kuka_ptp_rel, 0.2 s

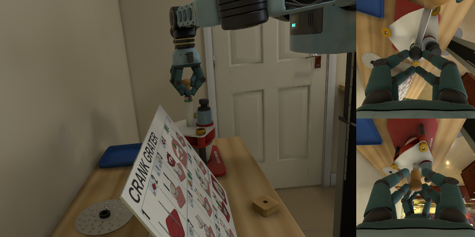R joints 113 60 -125 107 -55 53 31, 460 -171 270, 1 53 -85, -100 2 0, 23, tips 19 -20 131, 19 20 131, -19 20 131, -19 -20 131. L joints 84 7 -87 82 -97 92 -91, 457 -46 256, 1 0 -100, -97 -25 -1, 21, tips 18 18 131, 19 -19 131, -19 -6 127, -19 6 127. Torso joints 809. Base. Camera 485 810 414, 2 -96 -27, -99 1 -10

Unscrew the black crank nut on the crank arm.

R: PTP_REL {A1 -0.13, A2 -0.06, A3 -0.04, A4 -0.04, A5 -0.04, A6 -0.13, A7 -0.04}
R: GRIP(23.4)
L: PTP_REL {A1 -1.35, A2 -0.56, A3 1.26, A4 0.71, A5 -1.50, A6 0.79, A7 25.47}
L: GRIP(6.0)
SET_torso({t1 1.0})
